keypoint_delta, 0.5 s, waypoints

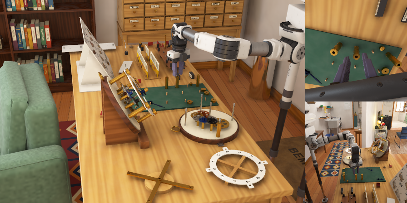R 139 757 1707, -1 100 0, 80 1 60, 29. Base. Camera 848, 1 48 88, 100 -2 0

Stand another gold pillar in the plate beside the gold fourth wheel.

R501543499499500501499500501 B500500500
